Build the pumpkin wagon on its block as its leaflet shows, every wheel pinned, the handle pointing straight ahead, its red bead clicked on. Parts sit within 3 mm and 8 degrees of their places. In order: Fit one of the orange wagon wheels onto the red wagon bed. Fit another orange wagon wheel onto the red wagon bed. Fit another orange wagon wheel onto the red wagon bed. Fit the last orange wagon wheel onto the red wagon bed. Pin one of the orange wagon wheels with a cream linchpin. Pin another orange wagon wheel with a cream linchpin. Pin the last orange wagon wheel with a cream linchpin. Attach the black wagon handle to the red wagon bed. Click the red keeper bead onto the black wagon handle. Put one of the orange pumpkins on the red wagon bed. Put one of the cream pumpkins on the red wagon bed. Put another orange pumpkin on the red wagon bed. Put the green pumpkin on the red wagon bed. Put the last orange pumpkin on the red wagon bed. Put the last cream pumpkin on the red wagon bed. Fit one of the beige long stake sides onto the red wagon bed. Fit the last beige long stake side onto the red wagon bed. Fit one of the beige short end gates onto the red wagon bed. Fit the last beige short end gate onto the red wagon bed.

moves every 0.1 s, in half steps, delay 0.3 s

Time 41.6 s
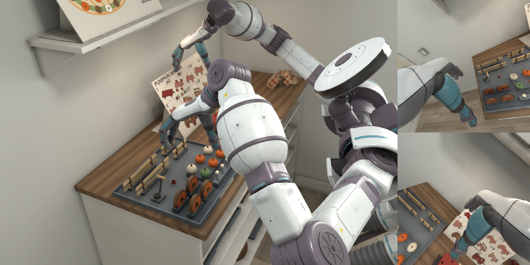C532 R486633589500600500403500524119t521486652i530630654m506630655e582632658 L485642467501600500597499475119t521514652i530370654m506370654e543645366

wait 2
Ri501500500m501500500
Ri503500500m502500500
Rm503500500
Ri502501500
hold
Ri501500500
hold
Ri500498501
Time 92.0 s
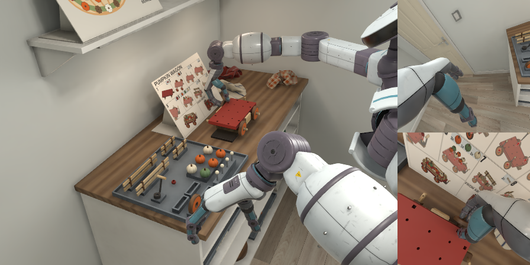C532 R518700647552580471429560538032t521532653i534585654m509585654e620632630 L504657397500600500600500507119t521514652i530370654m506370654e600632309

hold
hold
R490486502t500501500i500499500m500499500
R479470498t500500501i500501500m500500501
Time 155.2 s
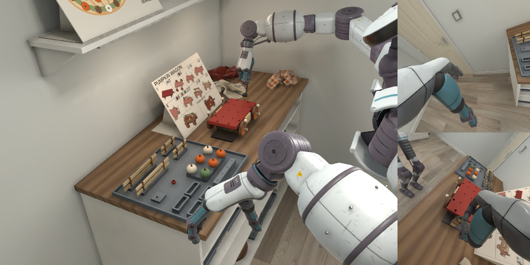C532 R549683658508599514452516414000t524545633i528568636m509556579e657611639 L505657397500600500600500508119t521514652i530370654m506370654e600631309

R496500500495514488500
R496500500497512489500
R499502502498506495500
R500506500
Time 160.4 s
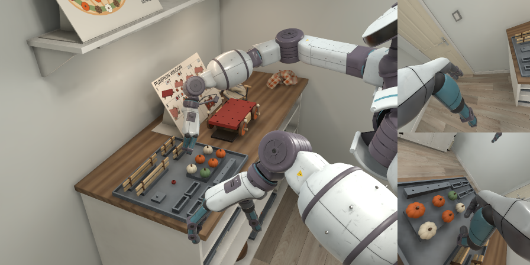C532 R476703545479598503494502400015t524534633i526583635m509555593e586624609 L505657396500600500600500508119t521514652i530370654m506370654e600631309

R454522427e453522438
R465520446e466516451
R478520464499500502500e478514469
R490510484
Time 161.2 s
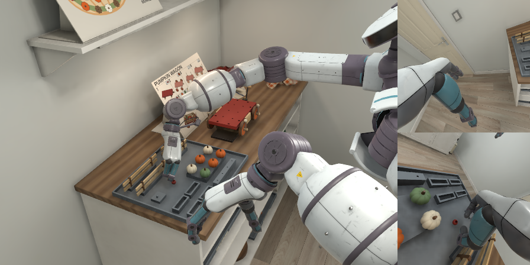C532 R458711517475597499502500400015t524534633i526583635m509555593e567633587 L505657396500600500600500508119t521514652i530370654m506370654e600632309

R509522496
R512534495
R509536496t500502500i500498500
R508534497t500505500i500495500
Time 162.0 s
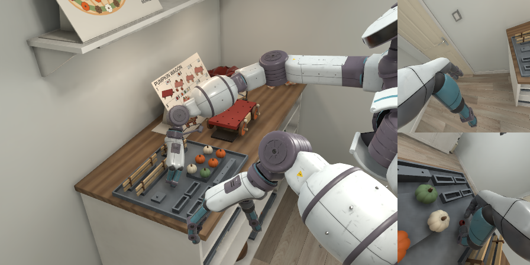C532 R461719516474597499502500400012t524536633i526581635m509555593e568638588 L505657396500600500600500508119t521514652i530370654m506370654e600632309

R500500500t500502500i500495500
Rt500503500i500495500
Rt500504500i501495500
Rt500501499i500499499
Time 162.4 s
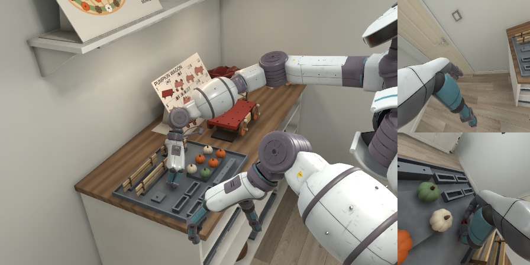C532 R461720516474597499502500400005t524539633i527574635m509555593e568638588 L505657396500600500600500508119t521514652i530370654m506370654e600631309

Rt500502498i500498497m500500496
hold
Rt501504499i501496499m500500496
Rt500503500i500497500m500500496
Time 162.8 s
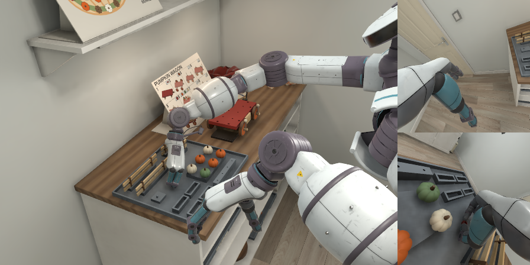C532 R461720516474597499502500400003t524540634i527571636m509555593e568638588 L505657396500600500600500508119t521514652i530370654m506370654e600631309

Rm500500496
hold
hold
R500488500i501497498
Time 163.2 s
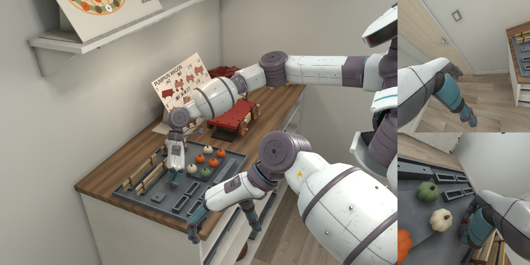C532 R461720516474597499502500400003t524540633i527571636m509555587e568638588 L505657396500600500600500508119t521514652i530370654m506370654e600631309

R499470502
R505452512
R516446526e516464531
R531450549500496500500e530464547
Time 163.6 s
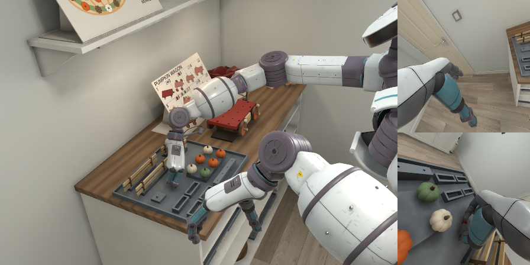C532 R461720516474597499502500400003t524540634i527571636m509555585e568638588 L505657396500600500600500508119t521514652i530370654m506370654e600631309

R543458569500494500500e544472559
R553464585498492499500e554482566
R556468592499490497500t501504498i500496498e559486564
R559476595501488498500e561492560
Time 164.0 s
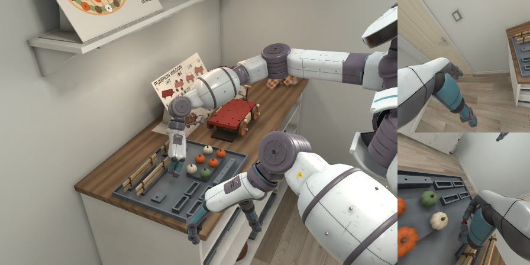C532 R464709521474596499503500400003t524540634i527571636m509555585e572631594 L505657396500600500600500508119t521514652i530370654m506370654e600632309

R559478595501486498500m500500499e561492556
R561480596499486497500t501505498m500500498e565494553
R561482596499488497500m500500497e562496550
R560484598501488498500e564494546
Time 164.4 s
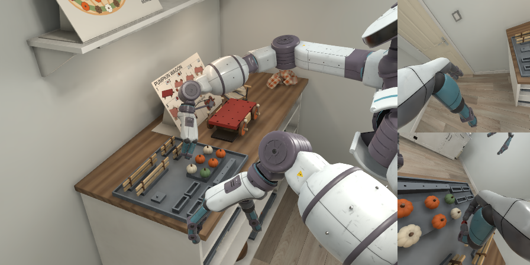C532 R475702540473596498510500400003t524540634i527571636m509555585e584628608 L505657397500600500600500508119t521514652i530370654m506370654e600631309

R560488598501488498500e560496542
R561486596499488497500e555494537
R561486596499486497500e557494534
R561486596501486498500e556494531
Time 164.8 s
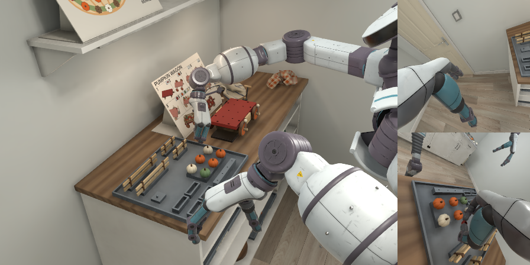C532 R488698559474596495519500402003t524540633i527571636m509555582e598626619 L505657396500600500600500508119t521514652i530370654m506370654e600631309

R560486598501488498500e555494528
R561490596501488498500e550496525
R560490598501488498500e549494523
R561492596501488498500e544496520
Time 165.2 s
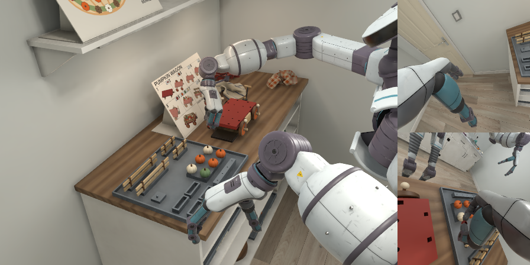C532 R500695579474596493528500404003t524540633i527571636m509555582e611625627 L505657396500600500600500508119t521514652i530370654m506370654e600631309

R560490598501488498500e543496517
R562492599501488498500e544496516
R563492597501488498500e537496515
R561494596501488498500e537496512
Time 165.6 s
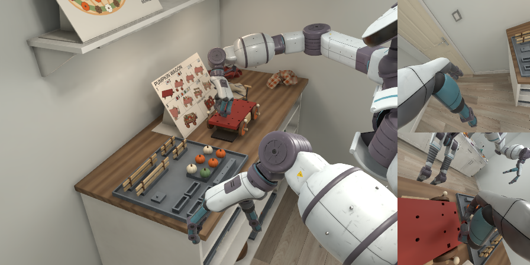C532 R513693599475596491536500407003t524540633i527571636m509555582e622624632 L505657396500600500600500508119t521514652i530370654m506370654e600632309

R561494596501488498500e529496510
R560494598501488498500e525496508
R562498599501488498500e523498507
R560502594502490496500e520500506
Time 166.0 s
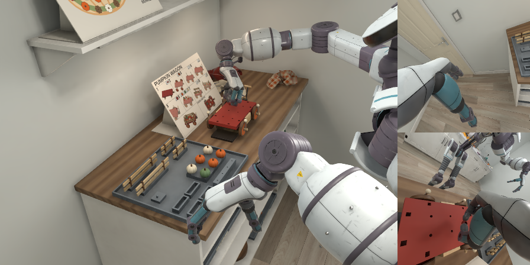C532 R526691620475596488544500410003t524540633i527571636m509555582e631624635 L505657396500600500600500508119t521514652i530370654m506370654e600632309

R555502586e518498505
R541510566501498498500e514504503
R528520546e508506502
R516532526
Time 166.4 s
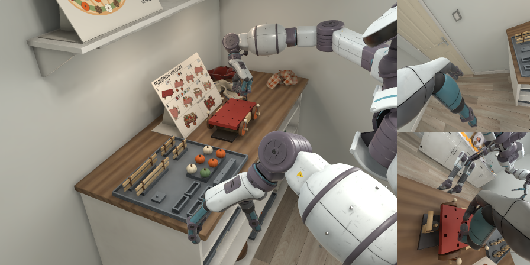C532 R538690640477596486551500414003t524540633i527571636m509555582e637623637 L505657396500600500600500508119t521514652i530370654m506370654e600631309

R505534512t500503499
R502528501i501497499m500500501
Rm500500502
R500500500m500500503
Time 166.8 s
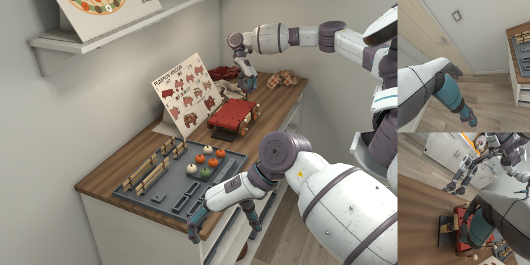C532 R545693650477596486552500414003t524540633i527571636m509555582e639624637 L505657396500600500600500508119t521514652i530370654m506370654e600632309

hold
hold
R501504503
R503508504
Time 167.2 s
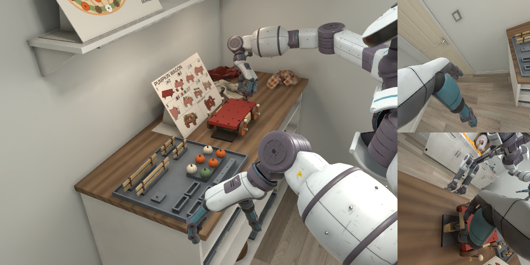C532 R545697650478596486552500414003t524540634i527571636m509555584e639626637 L505657397500600500600500508119t521514652i530370654m506370654e600631309

R503512504
R501512503
R500512500
R498510499
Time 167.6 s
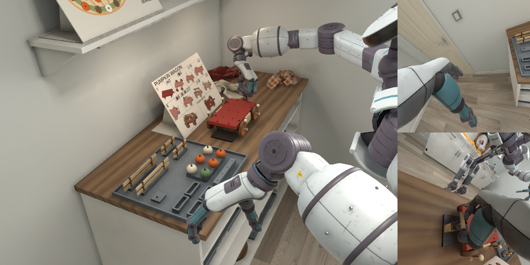C532 R545697651478597486552500414003t524540634i527571636m509555585e639626637 L505657396500600500600500508119t521514652i530370654m506370654e600631309

R500510500
R500510500
R500508500
hold
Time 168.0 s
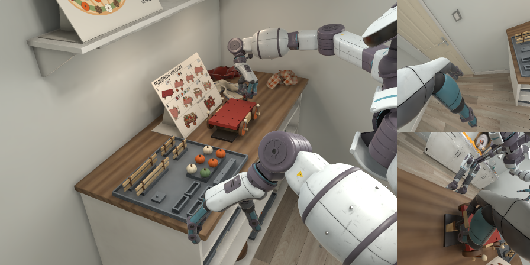C532 R545700651478597486552500414003t524540634i527571636m509555585e639627637 L505657396500600500600500508119t521514652i530370654m506370654e600631309

hold
R500502500t501504499i500496498m500500501
R500506500t501507498i501494497m499500500
R500514500t501510496i501491495m500500498
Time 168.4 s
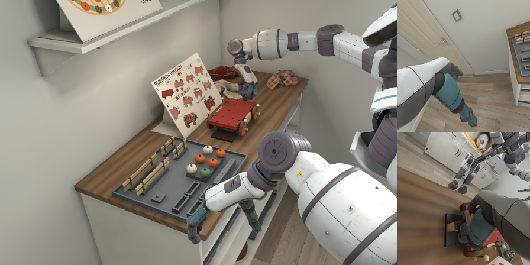C532 R545701651478597486552500414003t524540634i527571636m509555585e639628637 L505657396500600500600500508119t521514652i530370654m506370654e600631309

R500522500t502511495i502489494m500500496
R500530500t502513494i502487493
R501534503t503514494i503486492m500501497e492506498
R501536503t502516493i503485492m500501497
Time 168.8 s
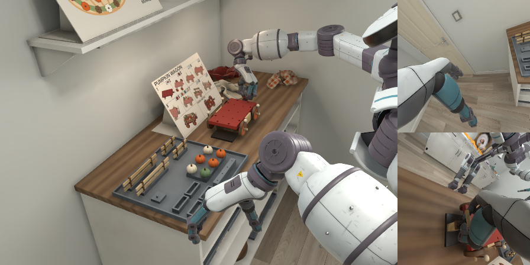C532 R545702651477596486552500414002t524540633i527571636m508555584e639628637 L505657396500600500600500508119t521514652i530370654m506370654e600631309

R501532503t501519492i503483492
R501522503t501519492
R502510505
R503502504
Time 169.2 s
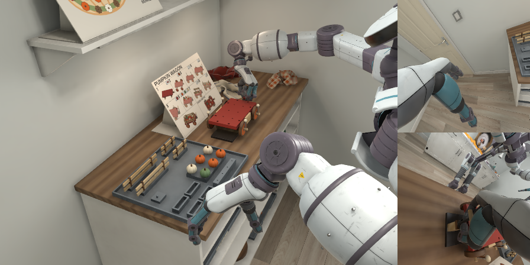C532 R545703650477596487552500414003t525540632i528570633m509556580e638628636 L505657396500600500600500508119t521514652i530370654m506370654e600631309

R503498504
R503496504
R502494501i501482489
R502494501
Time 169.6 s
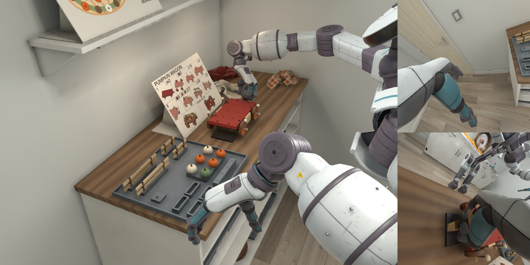C532 R545702651478597486552500414002t526541633i529571635m509556579e638628637 L505657396500600500600500508119t521514652i530370654m506370654e600631309

hold
hold
hold
R502500501t501515493i501484491
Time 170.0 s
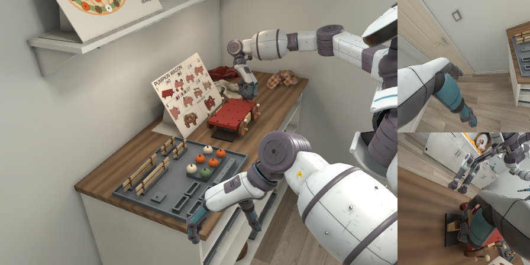C532 R545702651478597486552499414001t526541633i529571636m509556579e638628637 L505657396500600500600500508119t521514652i530370654m506370654e600631309

R502502501t500506498i500494497
R502502501t501500500i501500500
Rt501499500i501500500
Ri501501499
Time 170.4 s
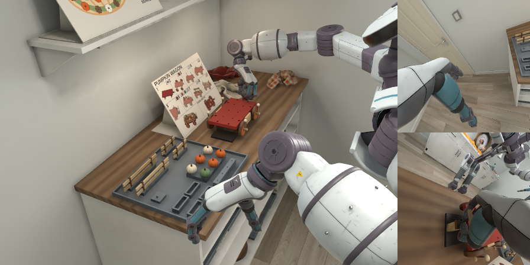C532 R545702651478597486552499414002t525541633i528571636m509556579e638628637 L505657396500600500600500508119t521514652i530370654m506370654e600631309

Rt500499499
Rt500498499i501503500
R500500500t499494499i499508500m500499503
Rt499493500i497509500m500499508
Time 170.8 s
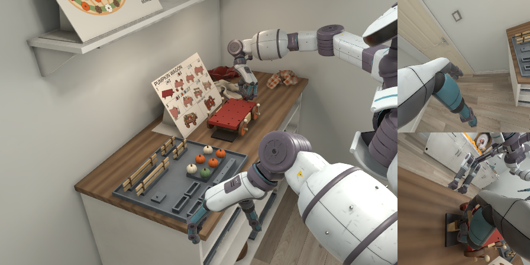C532 R545702651478597486552500414004t526539634i529572636m509556579e638628637 L505657396500600500600500508119t521514652i530370654m506370654e600631309

R500496500t499497500m500498509
R500482500t499501500m500499509
R500466500i499500500m500500506
R500458500
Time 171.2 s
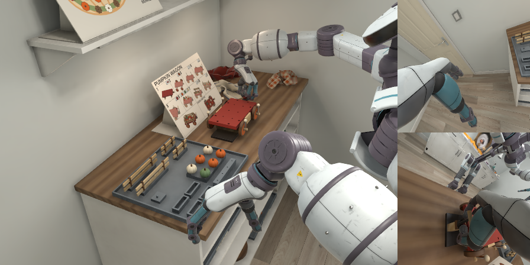C532 R545702651478597486552500414013t525534633i528579636m509555582e639628637 L505657396500600500600500508119t521514652i530370654m506370654e600631309

R500462500m500501502e499480502
R500476500
hold
hold
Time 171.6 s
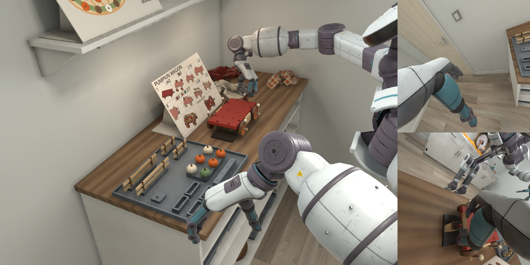C532 R545696651477596487552500414012t524535633i526581636m509554592e639626637 L505657396500600500600500508119t521514652i530370654m506370654e600631309

hold
Rt500499502i499502502m500500501
Rt501492510i499512512m499501514
Rt501476519i501529519m498512538
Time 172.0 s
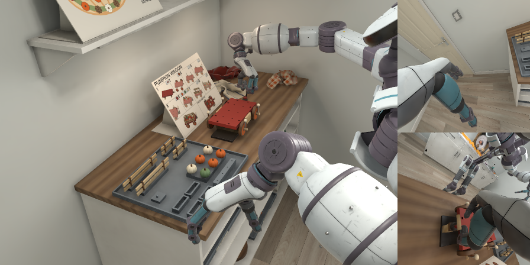C532 R545693651478597487552500414013t524535633i526581636m509555593e640624637 L505657396500600500600500508119t521514652i530370654m506370654e600631309

Rt500465517i505539514m499546555
Rt498465508i508531504m501571543
Rt498477500i507516499m502560519
Rt498489498i504506498m502528501
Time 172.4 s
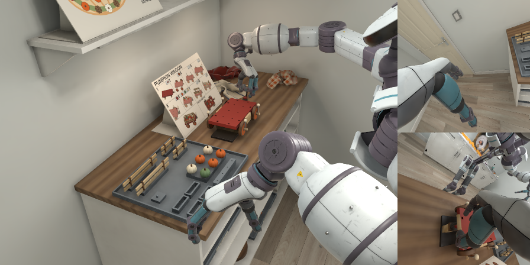C532 R545693651478597486552500414045t525518649i526605654m507560623e639624637 L505657396500600500600500508119t521514652i530370654m506370654e600631309

Rt498495498m501509499
Rt499497499
hold
R499500497t500508501i500502499m500497500
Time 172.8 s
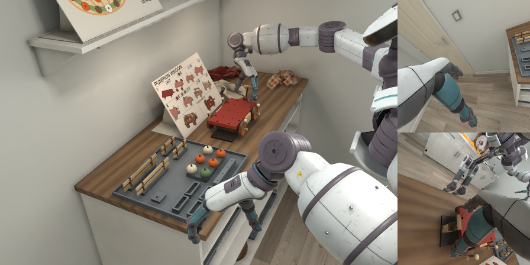C532 R545693651478597486552500414118t522488652i533627655m509627654e639624637 L505657396500600500600500508119t521514652i530370654m506370654e600631309

R494492486t500512502i500498499m500493500
R487486469t500513501i500496499m500491500
R477482443501502498500t499511500i500493499m500490500
R469486424503504495500t499511500i501492499m500490500e492486498
R462488407504506493500t500511500i500490500m500489500e488486496
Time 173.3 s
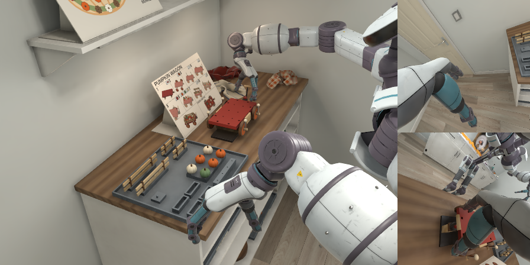C532 R545692650478597486552500414110t522494653i533623656m509626654e640624637 L505657397500600500600500508119t521514652i530370654m506370654e600631309

R460490399504508493500t500511500i500490500m500489500e482488495
R459492396502508492500t500511500i500490500m500489500e477494493
R459494396502508492500t500510500i500490500m500490500e464492491
R457498395502510492500t500508500i500489500m500490500e461494489
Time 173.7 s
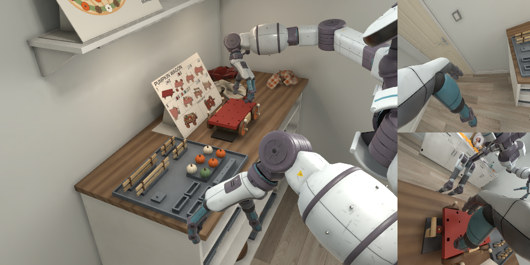C532 R539689635480597489549500413084t521508653i534612655m509613654e638622637 L505657396500600500600500508119t521514652i530370654m506370654e600631309

R457498395502510492500t500501500i500495500m500495500e457496487
R457500395501508494500t500501500i500495500m500495500e454498485
R458502393501508494500t500499500i500499500m500499500e448498483
R457502395502508492500t500505499i500497499m500497499e444496478
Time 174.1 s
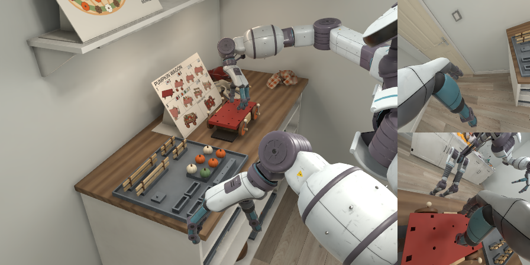C532 R531688613486599493544500410058t521521653i533599655m509599654e631620635 L505657397500600500600500508119t521514652i530370654m506370654e600631309

R457502395504510493500t500501500i500498500m500498500e445494476
R457508395504510493500t500503500i500498500m500498500e438500473
R459512396501508494500t501507500i500496500m500496500e437502470
R459516396501508494500t500499500i501500500m500500501e434504466
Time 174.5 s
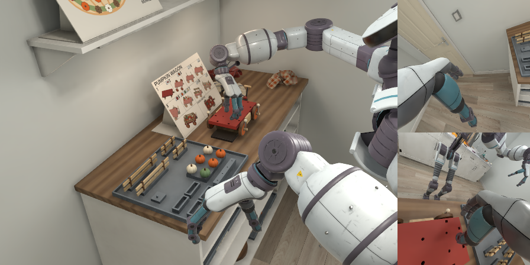C532 R522688591491600496538500407052t521522653i533594654m509595654e621619631 L505657396500600500600500508119t521514652i530370654m506370654e600631309

R460518399501508494500t500497500i500501500m500501500e438504464
R465530410501508494500m500502500e439514465
R470534426e453516469
R482538452498502499500e468520479
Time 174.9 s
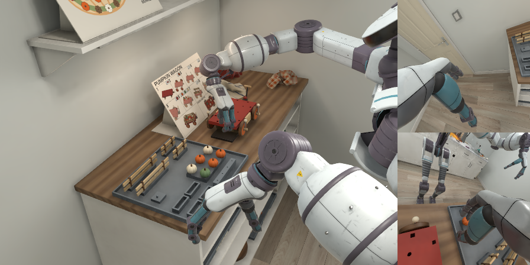C532 R514690570497600499532501405044t522527653i534591654m509591654e607619625 L505657396500600500600500508119t521514652i530370654m506370654e600631309

R488528476
R497524492
hold
hold
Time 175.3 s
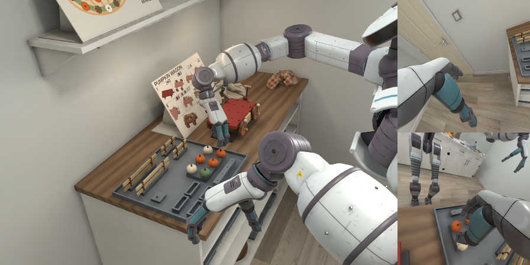C532 R508697554500600500528500404050t521523653i533593654m509593654e597621618 L505657396500600500600500508119t521514652i530370654m506370654e600631309

hold
R505514498t500502500i500499500m500498500
R510528498t500503500m500499500
R513540497503500499500t500508499i500497500m500497499
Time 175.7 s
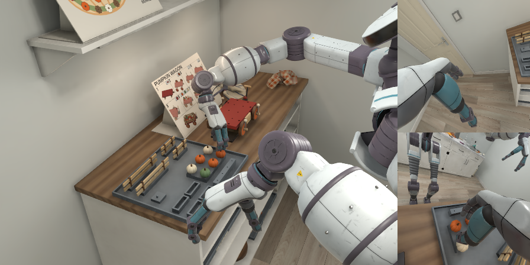C532 R507700553500600500528500404050t521523653i533593654m509593654e596623618 L505657397500600500600500508119t521514652i530370654m506370654e600631309

R511544497t500502500i500498500m500498500e500514500
R506540496t500503500i500496500m500496500
R504530497t500502501i500496501m500496501
R500514500i500496500m500496500
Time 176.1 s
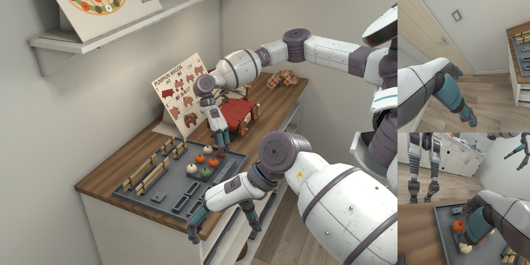C532 R509705552500600500528500404045t522526653i533591654m509592654e597626618 L505657396500600500600500508119t521514652i530370654m506370654e600631309

Rt500503500i500495500m500495500
R500500500t500505500i500494500m500495500
Rt499500500m500501500
Rt500506499i500498499m500498499
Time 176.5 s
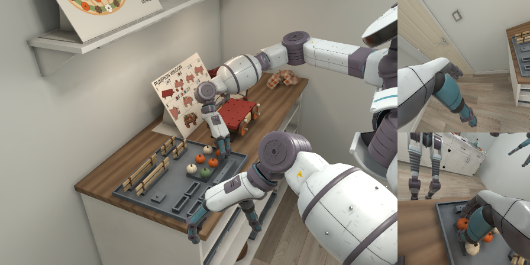C532 R510711552500600501528501404037t522530653i533587655m509587655e596628618 L505657396500600500600500508119t521514652i530370654m506370654e600631309

Rt501513497i499496498m500494498
hold
Ri499495499
R500498500t501512497i499494499m500493498
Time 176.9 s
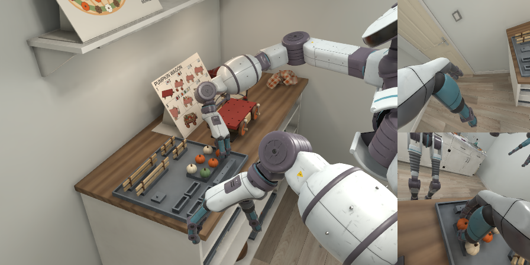C532 R510711552500600501528501404034t521530654i534583655m509586654e596628618 L505657396500600500600500508119t521514652i530370654m506370654e600631309

R500482500t501513497i499493499
R502462501
R502450505e508472506
R506452514t501514497m500492498e512470508
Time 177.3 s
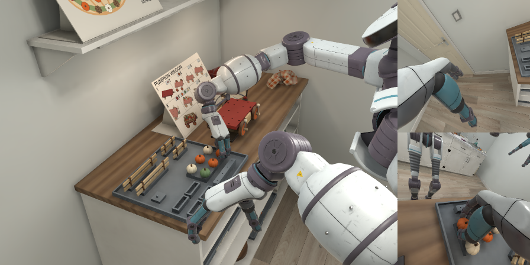C532 R510711552500600501528501404032t522532653i533584655m509585654e596628618 L505657396500600500600500508119t521514652i530370654m506370654e600631309

R511454539500504500500e527474518
R519462564498510499500i499493498e542480528
R526464585498514499500t502516496i499492498m499492497e556484535
R530462599500516500500e564482537
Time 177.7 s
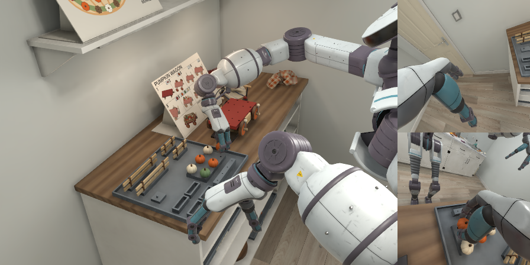C532 R510702553500600501528501404032t521532653i533584655m509585655e598624619 L505657396500600500600500508119t521514652i530370654m506370654e600631309

R532462604502516501500e571482536
R533464602500516500500m500492497e567484532
R533466602500516500500e562484527
R531468601501516498500t501517496i499492498m500491497e558486523
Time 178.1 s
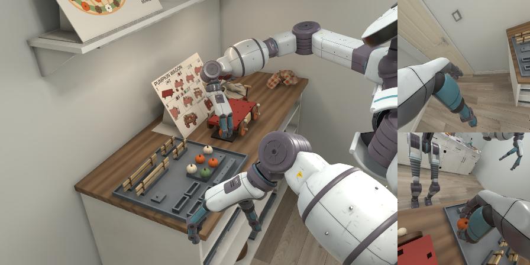C532 R515694569500600500519500402032t522532653i533583655m508584654e610620626 L505657397500600500600500507119t521514652i530370654m506370654e600632309

R527472592501514498500e554488518
R523484577500510500500e540496514
R517502554
R509514531503502499500
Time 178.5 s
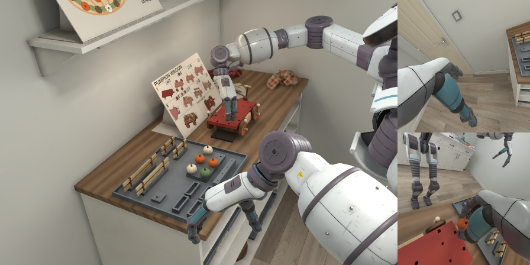C532 R522686591500600500508500400032t522532653i533583655m509584654e624616632 L505657396500600500600500508119t521514652i530370654m506370654e600631309

R503530511
R501532503
R500524500
hold
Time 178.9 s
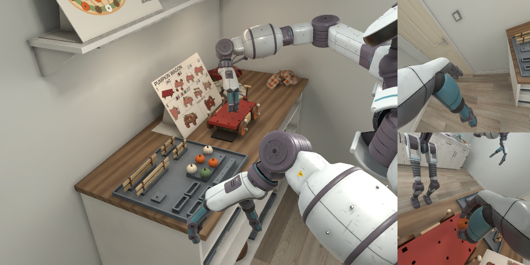C532 R526686603500600500503500400032t522532653i533583655m509584654e630617634 L505657397500600500600500508119t521514652i530370654m506370654e600631309

hold
hold
R502504496
R505510496499500502500
